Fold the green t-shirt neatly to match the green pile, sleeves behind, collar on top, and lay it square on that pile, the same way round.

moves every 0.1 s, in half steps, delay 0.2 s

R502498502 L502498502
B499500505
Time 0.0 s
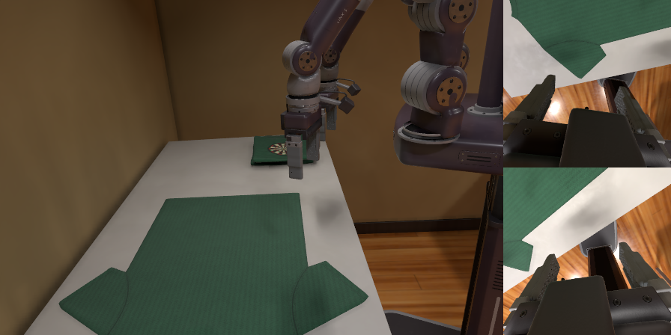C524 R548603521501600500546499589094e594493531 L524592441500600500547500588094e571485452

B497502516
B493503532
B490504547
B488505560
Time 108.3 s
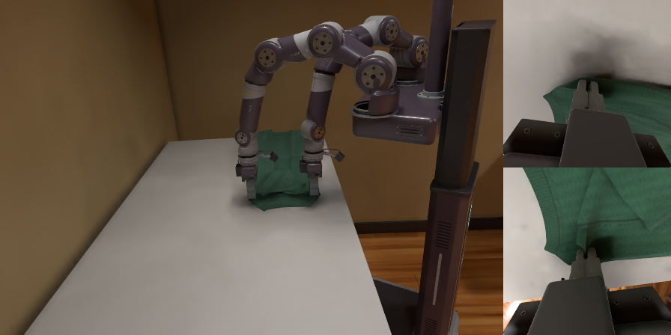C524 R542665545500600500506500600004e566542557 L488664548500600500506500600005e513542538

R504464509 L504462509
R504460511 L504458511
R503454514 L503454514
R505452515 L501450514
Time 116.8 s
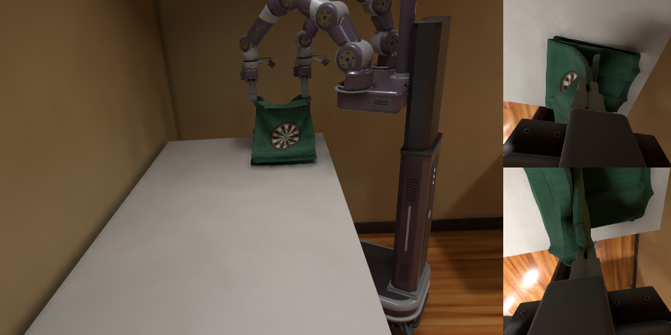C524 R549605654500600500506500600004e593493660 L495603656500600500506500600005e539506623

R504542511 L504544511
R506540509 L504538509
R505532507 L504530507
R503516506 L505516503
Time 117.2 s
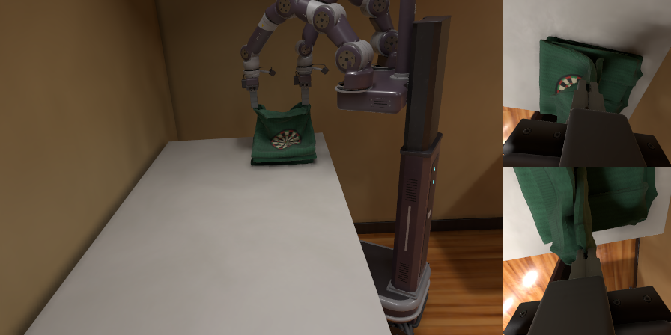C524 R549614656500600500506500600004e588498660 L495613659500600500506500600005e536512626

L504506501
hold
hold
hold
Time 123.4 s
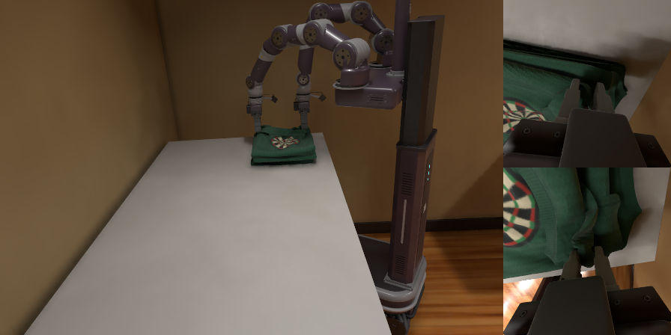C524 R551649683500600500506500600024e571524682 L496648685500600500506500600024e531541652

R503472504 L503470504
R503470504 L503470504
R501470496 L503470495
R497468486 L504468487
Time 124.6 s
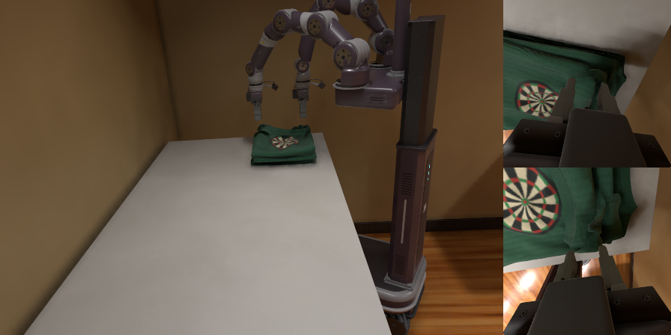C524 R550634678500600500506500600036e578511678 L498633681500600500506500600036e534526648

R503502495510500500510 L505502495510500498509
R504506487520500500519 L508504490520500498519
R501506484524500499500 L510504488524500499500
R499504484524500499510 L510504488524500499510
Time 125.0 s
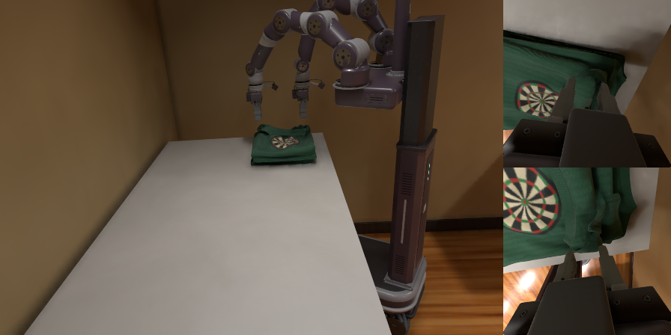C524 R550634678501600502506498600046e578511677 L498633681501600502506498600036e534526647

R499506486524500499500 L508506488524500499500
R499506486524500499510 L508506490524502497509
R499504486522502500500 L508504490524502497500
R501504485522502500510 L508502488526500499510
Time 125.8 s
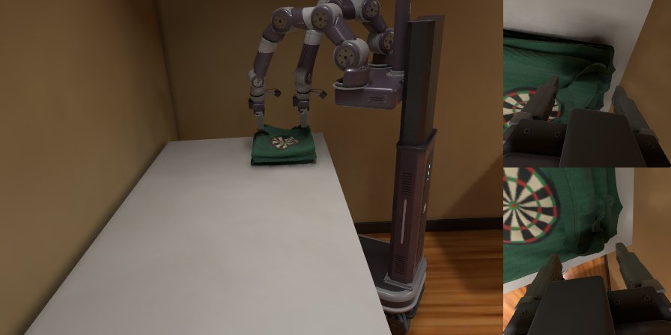C524 R549637672502593536506463593085e577520660 L501636675502593536505464593084e532524634

R502514491 L505512495515500501500
R502524498504500499500 L504522499506500501500
R502530502 L502528502
R502530502 L502530502
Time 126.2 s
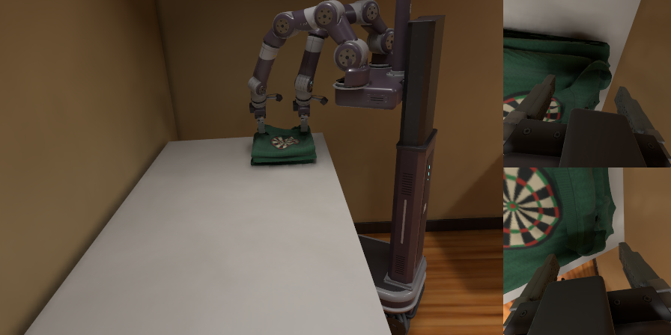C524 R549639669503587550505450586093e576526652 L502638673503587549505451587094e532529628

R502530500 L502528500
R503526504 L504526501
R504516520 L504516520
R505506538 L505504538
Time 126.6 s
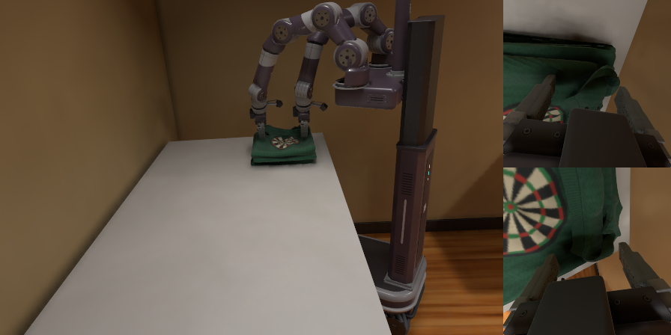C524 R549645669503587550505450586093e574532652 L502643673503587550505450586094e531534628

R505500548 L505498548
R504498550 L506498550
R503498548 L505498548
R504500542 L505498544
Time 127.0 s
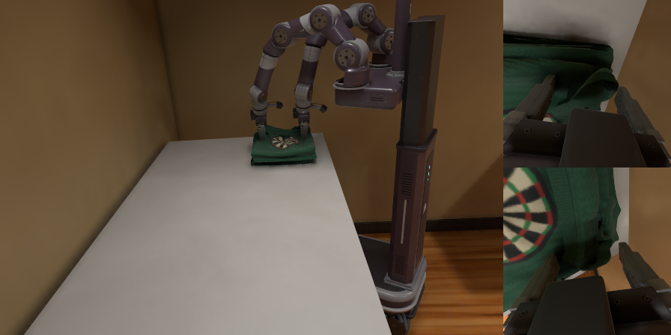C524 R549648676503587550505450587093e573533656 L502646679503587550505450587094e531537633

R503498526 L503498528
hold
R502498502
hold
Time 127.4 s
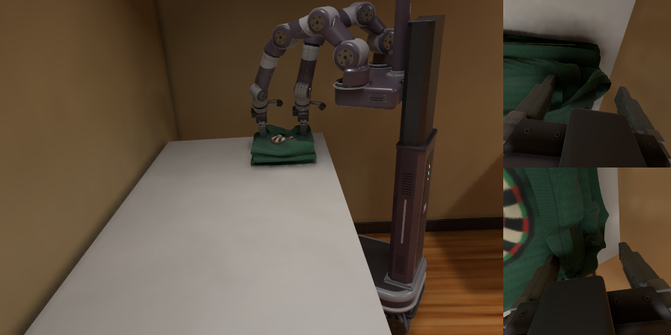C524 R550648684504587550505450587093e572532661 L503647688503587550505450587094e532538638

hold
hold
L502498502
hold
hold
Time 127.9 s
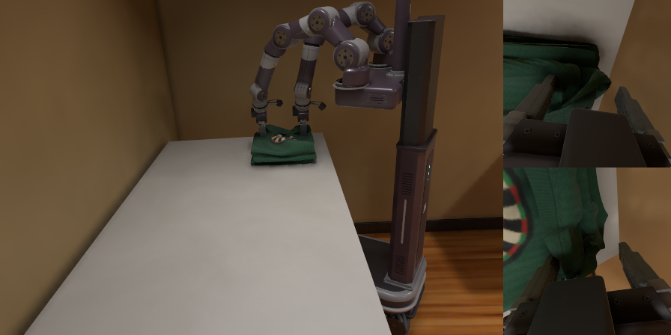C524 R550648684503587550505450587093e572532662 L502647688503587550505450587094e532539638

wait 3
R500492502506500501500 L507494505508502498500
R498486502512500500500 L512490508516502499500
R496484503514500499500 L514486509520500500500
R499484504514500499500 L512484510520500500500
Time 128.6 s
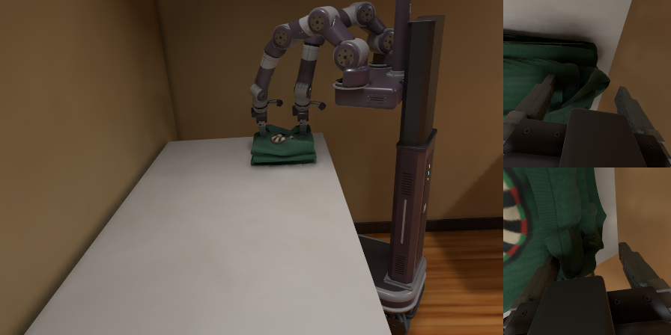C524 R549647685503585552505448585093e572532661 L503646689504585553505447585094e532539637

R502482508512500500500 L508484511514500499500
R502482510508500500500 L506482511510500498500
R502482512506500501500 L504480511508500500500
R502480512506500501500 L506480511506500501500
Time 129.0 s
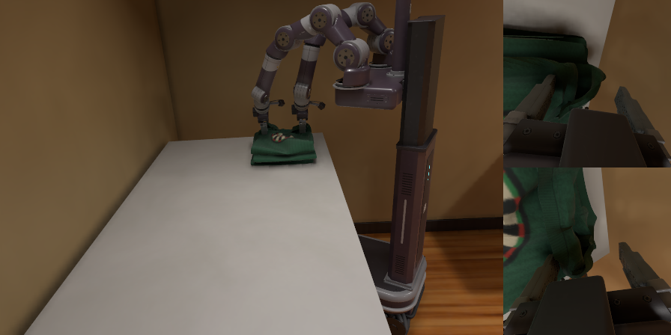C524 R549644686504580560505440580093e573533659 L505643691504578562505438578094e534540634

R502480510506500501500 L506480511506500499500
R504482509506500499500 L504480511506500499500
R503486514 L503484514
R501488516502500500500 L505488515
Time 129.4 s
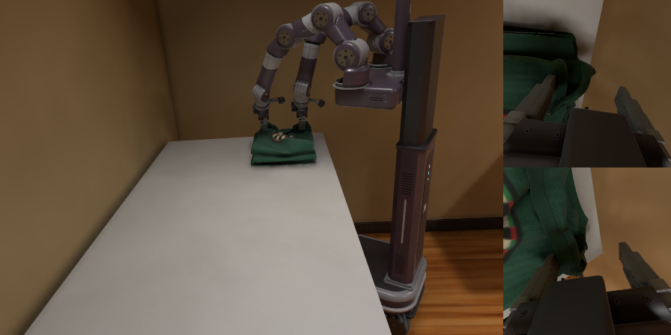C524 R548640688503578563505437577093e573531659 L505639693504575566504434575094e535538634

R502490518 L505490517
R503490518 L503490516
L502494510
R503498504 L503498504
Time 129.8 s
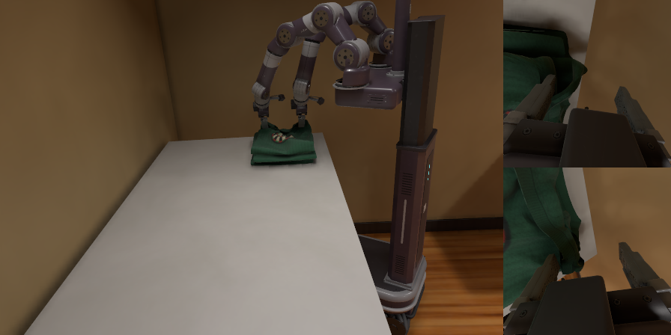C524 R548638691504577564504436577093e573529661 L506637696504574567504433574094e536537635

hold
hold
hold
hold
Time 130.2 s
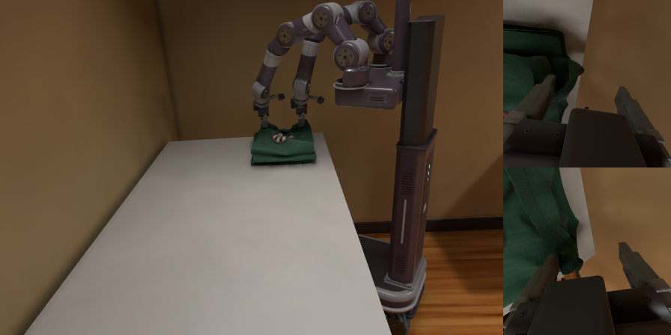C524 R548638692504577564504436577093e573529661 L506637697504574567504433574094e536537635

R504496511 L506494509
R506492521 L508492521
R505492527 L509490527
R505492527 L509490527
R505492527 L509490525
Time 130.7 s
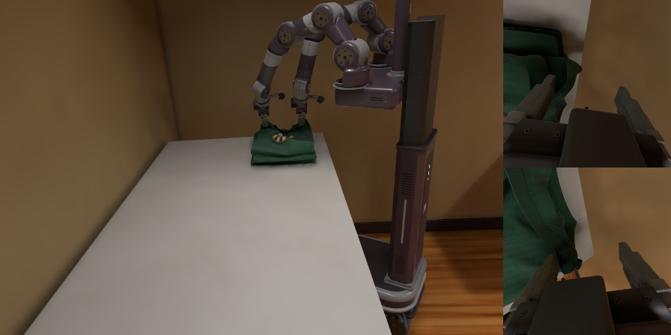C524 R549637694504577564504436577093e574528663 L506636699504574567504433574094e536537636

R505492526 L509492525
R503496526 L507496527
R503500528498500500500 L504498530498500500500
R504502530 L504502530496500501500
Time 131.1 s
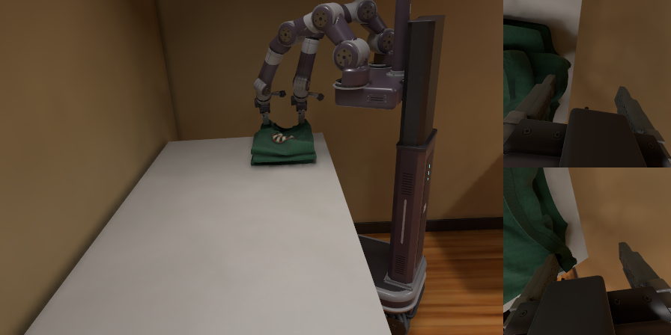C524 R549636700504577564504436577093e574526667 L508635704504575567504433574094e538537639

R504502532498500500500 L504502530
R504502530496500501500 L506502529498500500500
R503502528 L505500526498500500500
R503500518 L503498516498500500500
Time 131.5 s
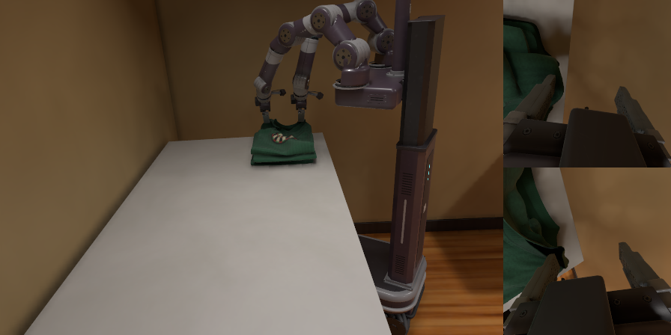C524 R550636706504578563504437578093e574526672 L508635711504576565504435576094e538538643

hold
hold
hold
hold
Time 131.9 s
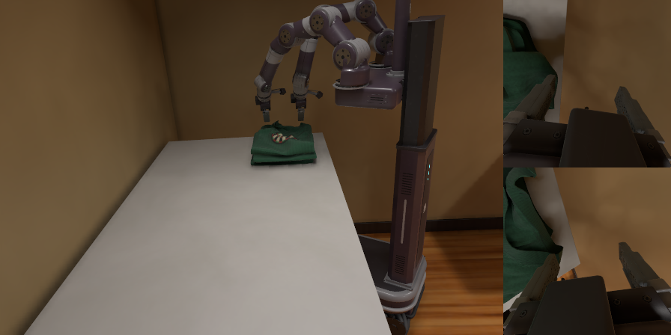C524 R550637710504579562504438579093e574526675 L508636714504577564504436577094e538539646

hold
hold
hold
L502498500
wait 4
R503486493494500501483 L500486492494500501483
R505472485488500502466 L497472484488500500466
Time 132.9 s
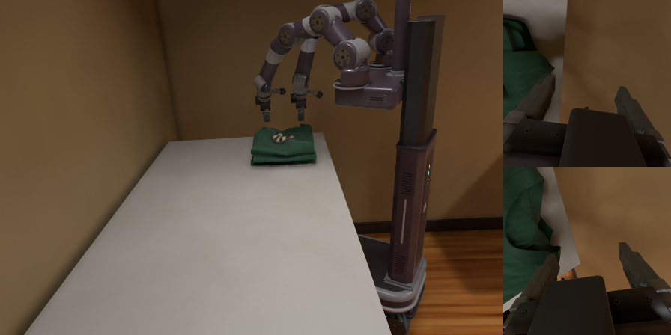C524 R550637710504579562504438578093e574526675 L508636714504577564504436576094e538539646

R507464482486500501500 L495464483486500501500
R506466480486500501497 L496468480484500501494
R505472473484500501500 L494476471484500501500
R503480465484500499496 L492484461484500501496
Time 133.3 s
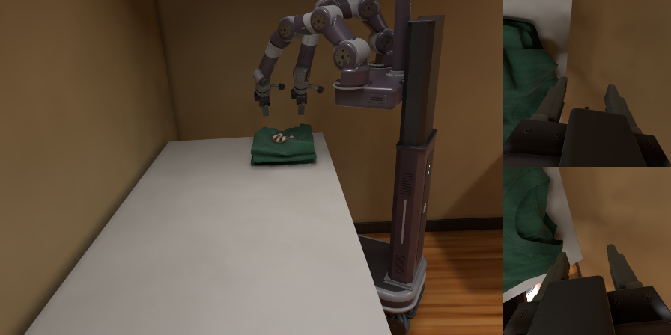C524 R551631707503583555505445583056e577520676 L507630712503581558505442581056e538533646

R502482459484500499500 L491488455484500501500
R504482456486500501496 L491488453482500502496
R506482456486500501500 L493488453482500502500
R506482458484500501496 L493488453482500502496
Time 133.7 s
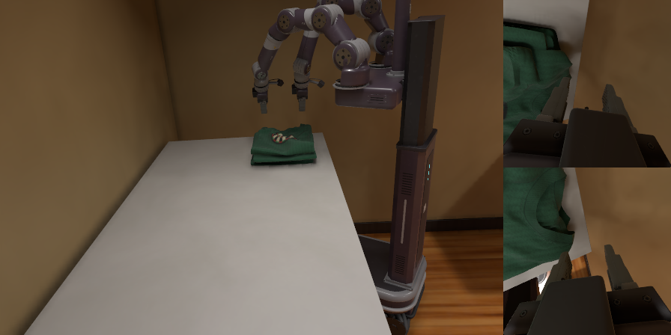C524 R551627700503589545505455589048e580513675 L505627704503587549505451587048e538526644

R506482458484500501500 L493488453482500502500
R506484458484500501496 L493488453484500499496
R504482456484500501500 L493488453484500499500
R504482456484500499496 L493488453482500502496
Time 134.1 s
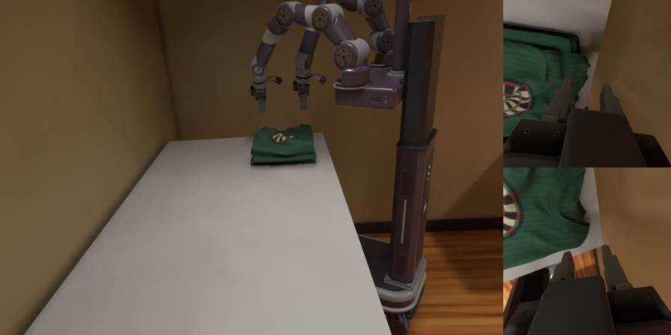C524 R552623691502593536505464593040e583508673 L503624694502593538506462592040e537520642

R506482458484500499500 L493488453482500502500
R506482458484500501496 L493488453482500502496
R504480458484500501500 L493488453482500502500
R506482458484500499496 L493486453482498502496
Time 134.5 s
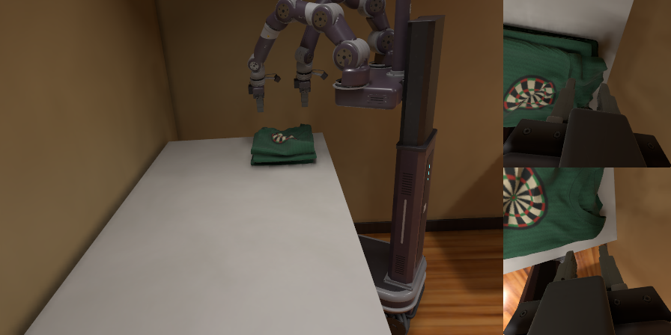C524 R552620682501597525505475597032e586503672 L501622684502596527506473596032e536516640

R506482458484500501500 L493486453484500501500
R506482456484500501496 L491486455484500501496
R504480456484500501500 L493486453482500502500
R506480458484500499496 L493486453482500502496
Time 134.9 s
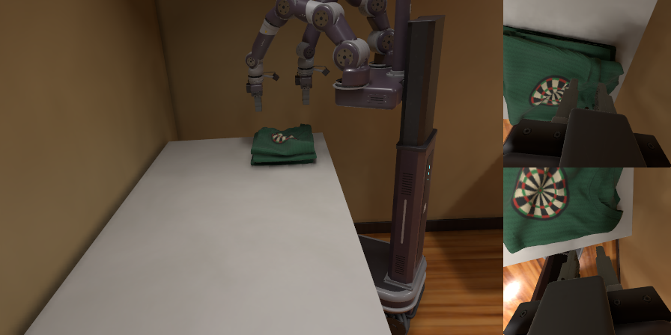C524 R553616673500599514506486599024e589500671 L499620674501599515506485599024e536512637

R506480458484500499500 L493486454482500502500
R504482460486500501500 L492486457484500501500
R503488475490500500500 L497490472490500500500
hold
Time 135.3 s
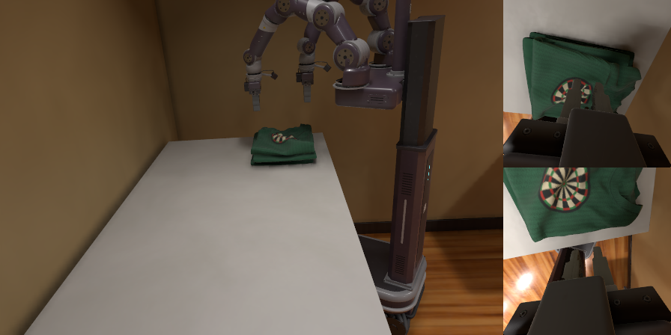C524 R553613665500600504505496600020e592496670 L497617666500600505506495600020e536510635

hold
hold
hold
hold
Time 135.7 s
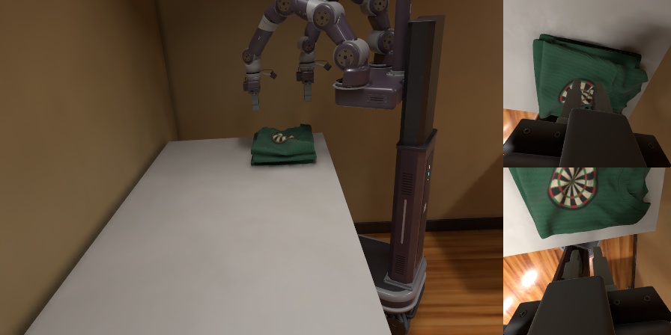C524 R553611662500600500505500600020e593496669 L496616662500600500506500600020e536509634

L504498499
L504498501
hold
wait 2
R498526490 L503520495
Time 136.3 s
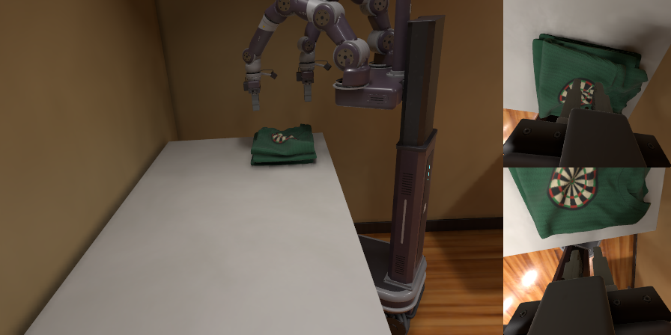C524 R553611662500600500505500600020e593496669 L497616662500600500506500600020e536509635

R492556481 L506546489
R485580474 L505566485
R480590471 L505574483
R482596469 L505578483
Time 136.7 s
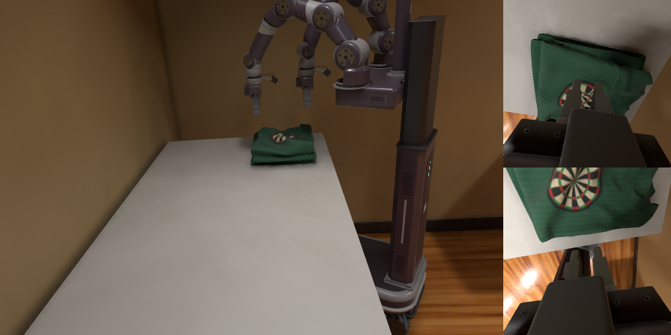C524 R552619659501600500505500600020e589500668 L497623661500600500506500600020e535512635

R484594469 L507576482
R484584472 L507568484
R489570478 L506556487
R493552487 L505542493
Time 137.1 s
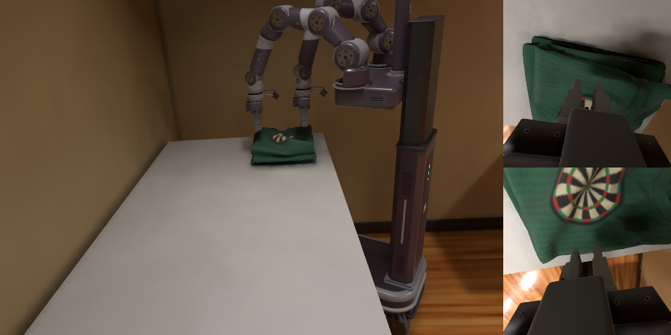C524 R548639653501600500505500600020e577515662 L498639657501600500506500600020e530522637

R499538496 L504532497
R502534500 L502530502
R502538502 L504534501
R502536500 L504532501
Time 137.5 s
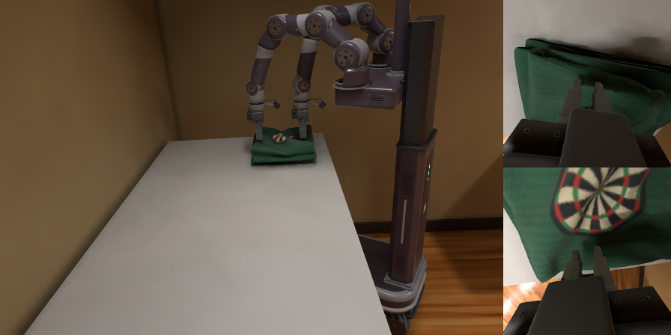C524 R546649651501600500505500600020e572526659 L498648656501600500506500600020e527530638

R502530500 L502526500
R502516500 L502514500
hold
hold
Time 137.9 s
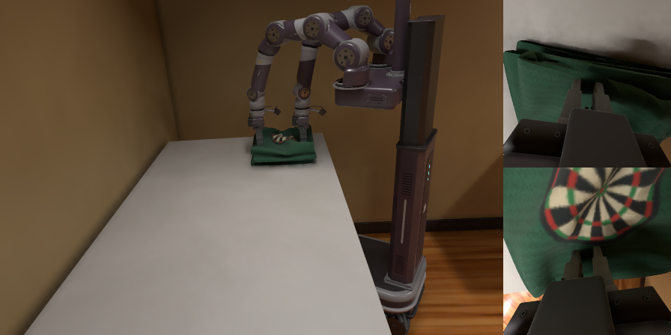C524 R546657651501600500505500600020e570533658 L498655656501600500506500600020e525536639

hold
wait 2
R502500502 L500498502
hold
hold
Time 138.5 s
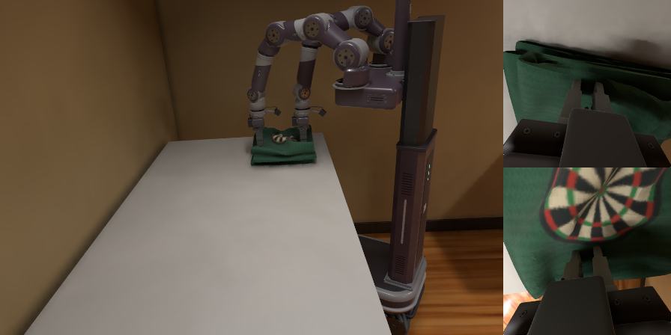C524 R546657651500600500505500600020e570533658 L498655656500600500506500600020e525536639

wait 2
R502500500 L501498494
R501500496 L500500490
R501498494 L499500484
R500498492 L498498482
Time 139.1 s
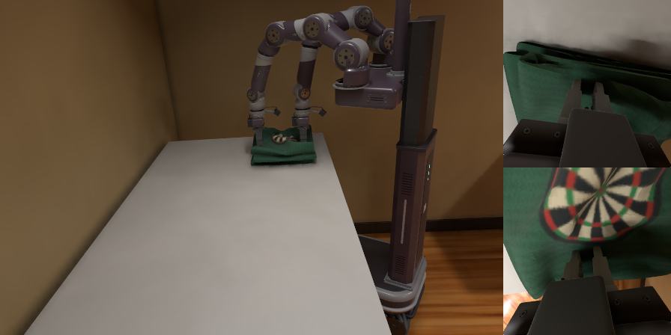C524 R546658651500600500506500600020e570534658 L498655655500600500506500600020e525536639

R502500489 L498498480
R502500489 L498498480
R502498491 L498500478
R502498491 L498500478
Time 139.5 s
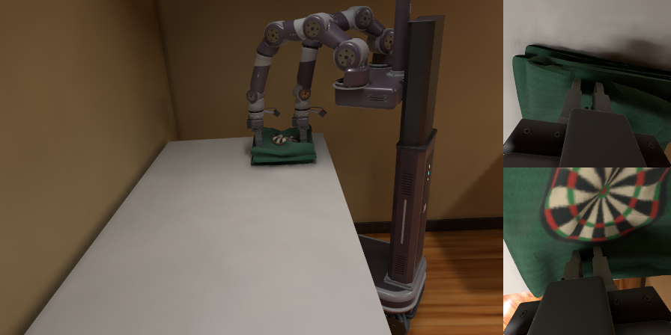C524 R546658649500600500505500600020e570534657 L497655651500600500506500600020e524536636

R502500489 L498498480
R502500489 L498498482
R500498492 L498498482
R501498496 L499498486
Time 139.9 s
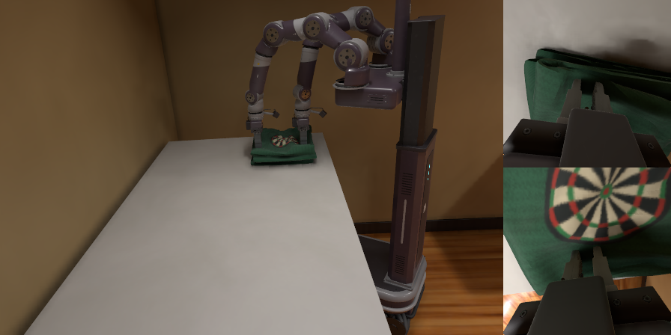C524 R546658647500600500505500600020e570534655 L496655647500600500506500600020e523535634

R502500498
L502498498
hold
hold
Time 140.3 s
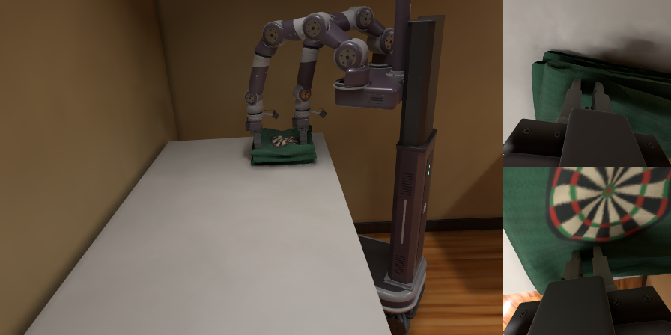C524 R546658646500600500505500600020e570534655 L496655645500600500506500600020e522535632

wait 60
R504500497 L501500496
R503500495 L500500490
R503500495 L501500484
R503500493 L500498482
R503500493 L500498482
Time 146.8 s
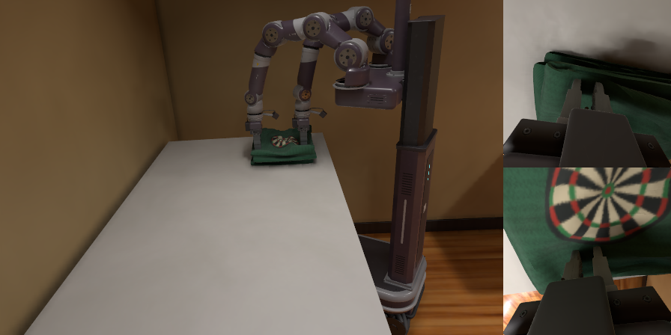C524 R546658646500600500505500600020e570534654 L495656644500600500506500600020e522535631

R503500493 L500498482
R503500493 L501500484
L500500488
R502500498
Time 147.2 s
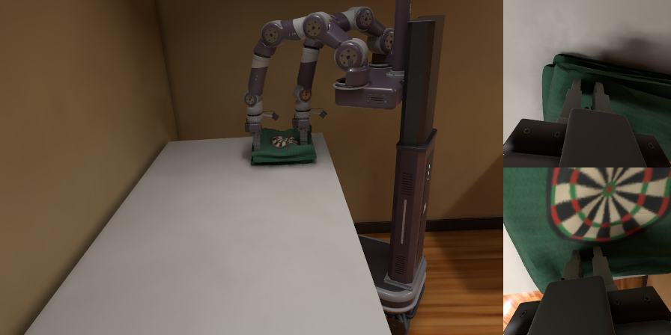C524 R546658644500600500506500600020e571534653 L495656640500600500506500600020e521535629

L502498498
hold
hold
hold
hold
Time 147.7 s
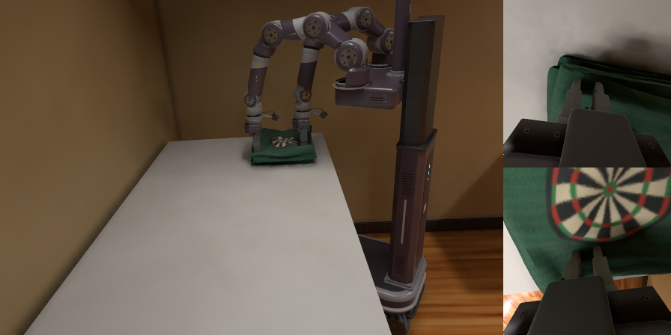C524 R546658644500600500505500600020e571534653 L495656638500600500506500600020e520535628

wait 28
R502482500 L502480500
R502462500 L502458500
R504448501 L502442502
R507440505 L503436506
R508434511 L505432515
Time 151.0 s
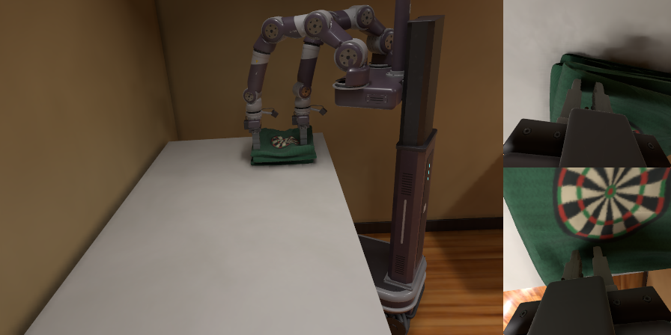C524 R546653644500600500505500600020e572531653 L495650638500600500506500600020e522531627

R508428519 L505428527
R512428528 L508430543
R515428536 L509432555
R519432545 L511438567
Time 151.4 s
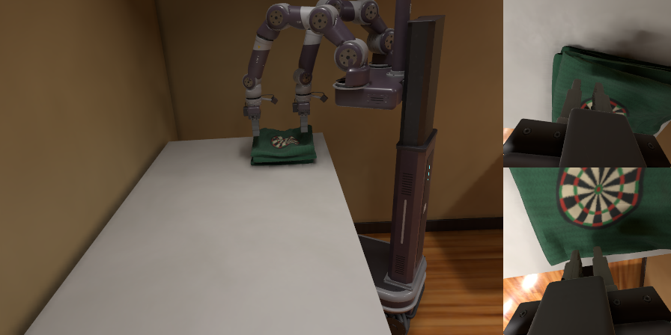C524 R547639646500600500505500600020e576520656 L495636642500600500506500600020e526520627

R519440553 L513446575
R520450561 L515458578
R519460568 L514468581
R518470572 L513480579
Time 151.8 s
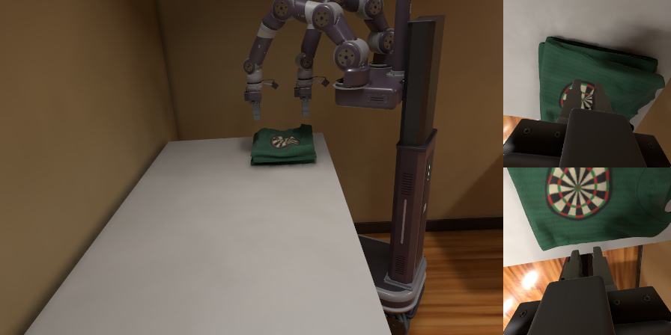C524 R550625656500600499505501600020e583507664 L497624656500600500506500600020e533513633

R516478570 L515486577
R515484568 L514490571
R515488564 L513494565
R513490557 L513498557
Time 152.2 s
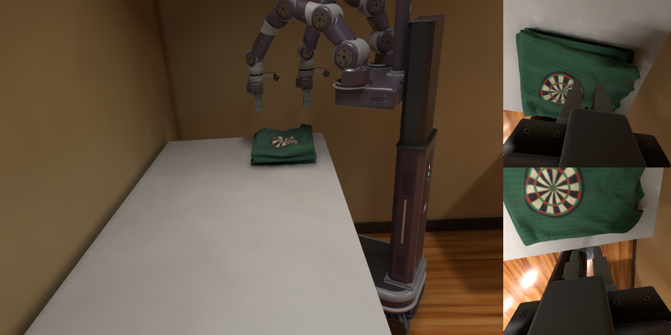C524 R553620669500600499505501600020e588501673 L499621671500600500506500600020e537514640

R511492545 L511498547
R507496527 L507498527
hold
hold
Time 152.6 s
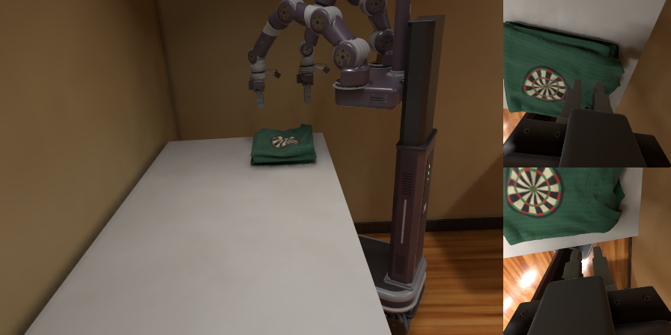C524 R555618680500600499505501600020e590498680 L502620683500600500506500600020e539517647

hold
hold
hold
hold
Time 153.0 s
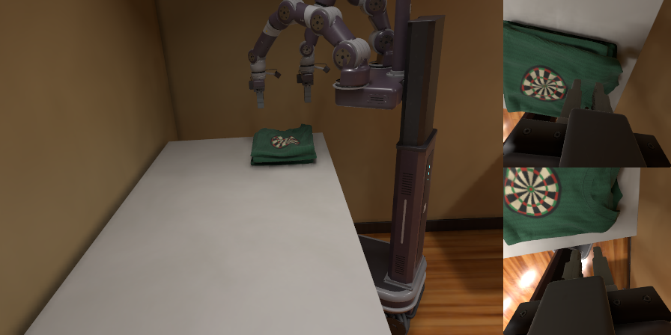C524 R556618682500600500506500600020e590498680 L502620684500600500506500600020e539518647

L502498498
hold
hold
hold
R502502491500500502497 L508512509500500500497
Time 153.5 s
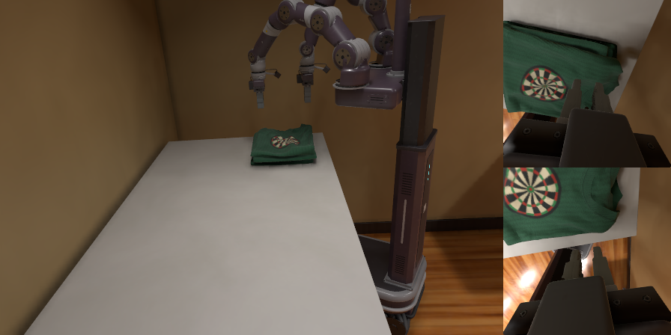C524 R555618682500600500505500600020e590498680 L502620684500600500506500600020e539518647

R503506483 L516526517
R504510477 L523538524
R502510471 L525542526
R502512469 L530548529500500502500
